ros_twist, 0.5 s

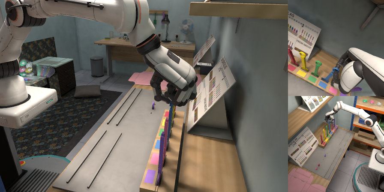R 835 -152 1035, -6 17 -98, 100 -3 -7, 0, tips 24 53 154, 26 78 157, 10 64 89, -14 61 79, -31 59 72. Base. Camera 864 -710 1315, -19 89 -42, 98 22 3

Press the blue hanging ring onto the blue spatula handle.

twist: {linear: {x: 0.001, y: 0.001, z: -0.003}, angular: {x: 0.01, y: -0.02, z: 0.00}}
gripper: {position: 0.000}
thumb: {thumb_x: 0.000, thumb_y: 0.000, thumb_z: 0.000}
index: {index_x: 0.000, index_y: 0.000, index_z: 0.000}
middle: {middle_x: 0.000, middle_y: 0.000, middle_z: 0.000}
ring: {ring_x: 0.000, ring_y: 0.000, ring_z: 0.000}
little: {little_x: 0.000, little_y: 0.000, little_z: 0.000}
cmd_vel: {linear: {x: 0.000, y: 0.000}, angular: {z: 0.000}}
